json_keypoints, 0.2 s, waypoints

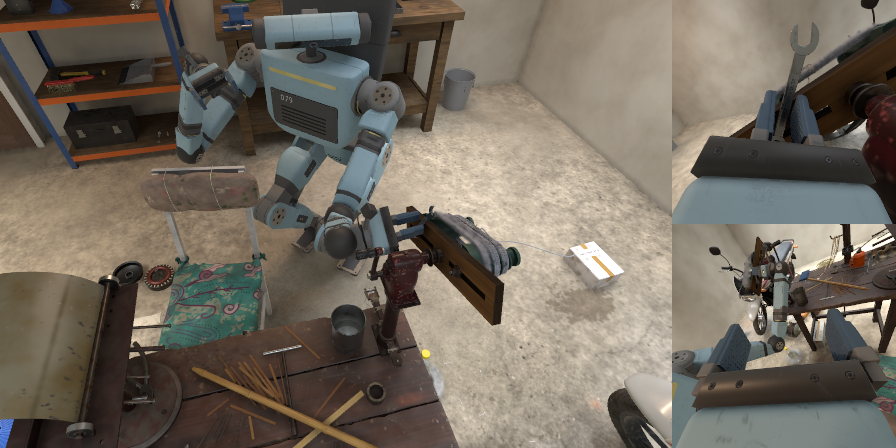R 452 -60 1173, 44 90 -7, 86 -44 -27, 94. L 555 606 1101, -61 76 24, 66 65 -37, 22. Camera 1159 767 1731, -59 -36 -73, -52 85 0
{"right": {"points": [399.0, -167.5, 1181.1, 402.8, -34.9, 1187.8, 500.5, -85.1, 1157.4]}, "left": {"points": [628.4, 515.2, 1072.6, 569.1, 619.5, 1093.4, 541.3, 592.3, 1108.8]}}

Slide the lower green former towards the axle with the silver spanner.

{"right": {"points": [399.0, -167.5, 1181.1, 402.7, -34.8, 1187.9, 500.5, -85.0, 1157.5]}, "left": {"points": [632.8, 518.8, 1089.6, 570.1, 622.3, 1103.0, 542.4, 595.1, 1118.6]}}
